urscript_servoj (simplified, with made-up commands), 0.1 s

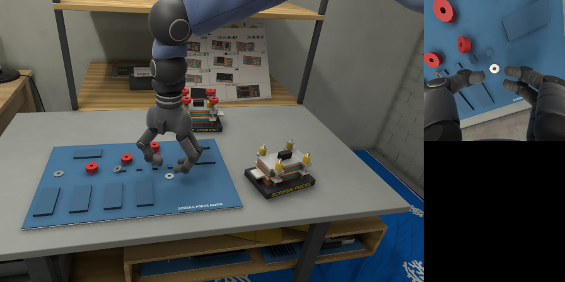R joints 105 21 -115 104 -68 8 -46, 730 -27 46, 0 0 -100, -79 -61 0, 34, tips 0 -29 159, 15 27 160, -15 27 160. Torso joints 634. Base. Camera 170 295 522, 66 -54 -52, -60 -80 7
servoj([1.8316, 0.3608, -2.0151, 1.8145, -1.1801, 0.1474, -0.7987])
rq_move(199)
set_thumb([0.000, -0.029, 0.159])
set_index([0.015, 0.027, 0.160])
set_middle([-0.015, 0.027, 0.160])
set_torso([0.634])
set_base([0.000, 0.000, 0.0000])

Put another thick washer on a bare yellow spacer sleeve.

servoj([1.8301, 0.3624, -2.0160, 1.8152, -1.1789, 0.1450, -0.7997])
set_middle([-0.015, 0.028, 0.160])
set_base([0.000, 0.000, -0.0005])
